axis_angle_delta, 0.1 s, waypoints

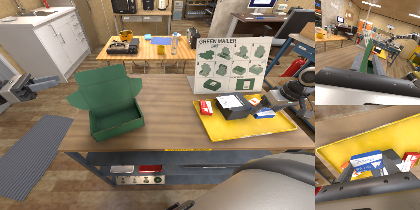R 236 -576 941, 18 -6 -98, 33 94 0, 79. L 591 157 1079, 0 -100 0, -99 0 11, 30. Base. Head -24 47. Camera 113 -33 1338, 62 -28 -73, -41 -91 0

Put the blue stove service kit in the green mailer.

right position: 4.1 9.9 1.1; rotation: 0.05 0.02 1.00 6.3; gripper: 6.9
left position: 0.0 0.0 0.0
base: 0.0 0.0 0.0
head: 0.3 0.0
